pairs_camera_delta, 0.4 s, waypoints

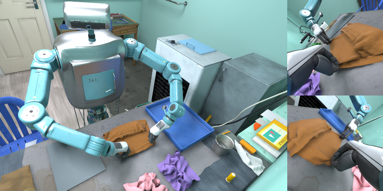R -116 310 841, -4 75 67, 88 -29 37, 0, tips 16 44 122, 20 57 125, 5 56 124. L 56 251 935, -15 79 60, 79 -27 55, 0, tips 14 -42 122, 20 -56 125, 5 -55 124. Base. Camera 814, 9 -77 -64

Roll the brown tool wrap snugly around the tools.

R: position x=+13 y=+14 z=-17 rotation rx=-1.0 ry=+0.3 rz=-0.5 thumb thumb_x=+1 thumb_y=+14 thumb_z=-6 index index_x=+0 index_y=-12 index_z=-5 middle middle_x=+0 middle_y=-5 middle_z=-2 | L: position x=+13 y=+14 z=-16 rotation rx=-1.0 ry=+0.3 rz=-0.5 grip=+1 thumb thumb_x=+4 thumb_y=-17 thumb_z=-7 index index_x=-1 index_y=+14 index_z=-6 middle middle_x=+0 middle_y=+4 middle_z=-2
